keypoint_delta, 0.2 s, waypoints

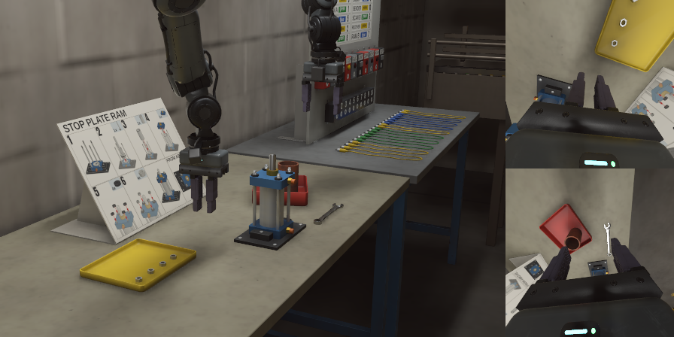R 187 310 1748, 0 100 0, 90 0 -44, 76. L -100 454 1356, 0 100 0, -95 0 31, 21. Base. Camera 564, 0 26 96, 100 -1 0

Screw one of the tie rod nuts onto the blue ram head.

R500500500 L464536475499500495501500505 B500500500
